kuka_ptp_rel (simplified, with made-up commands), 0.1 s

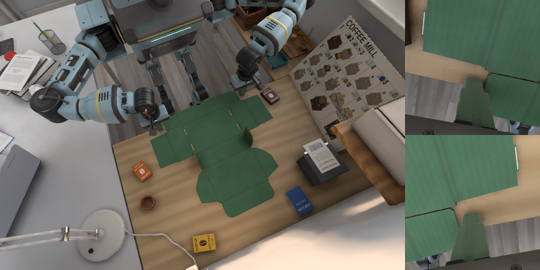R joints 125 48 -94 123 87 -86 75, 441 -191 16, 1 0 -100, 0 -100 0, 0. L joints 146 48 -118 125 93 -71 73, 439 209 15, 1 -1 -100, 1 -100 1, 0. Torso joints 263. Base. Camera 894 -137 816, -39 11 -91, 41 91 -6

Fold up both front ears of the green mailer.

R: PTP_REL {A1 -0.17, A2 -0.05, A3 -0.10, A4 -0.14, A5 -0.18, A6 0.13, A7 -0.07}
R: GRIP(0.3)
L: PTP_REL {A1 -0.15, A2 0.08, A3 -0.04, A4 -0.09, A5 -0.12, A6 0.04, A7 -0.13}
